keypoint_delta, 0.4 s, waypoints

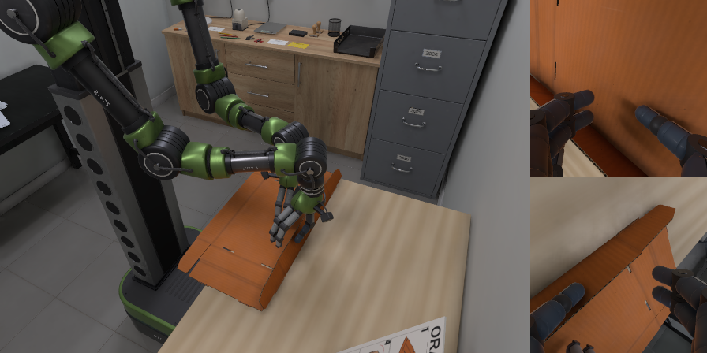R 33 723 608, -44 82 -36, -65 -57 -50, 69, tips 0 -44 145, 12 42 146, -12 42 146. L 30 764 726, -16 82 -55, 23 57 79, 42, tips 0 26 144, 12 -33 147, -12 -33 147. Base. Camera 1595, -2 64 76, 100 4 0

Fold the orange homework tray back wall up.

R491508504489495496503500499t500506500i500500500m500500500 L500510502507520524492479470t500535501i500500500m500500500 B500501500
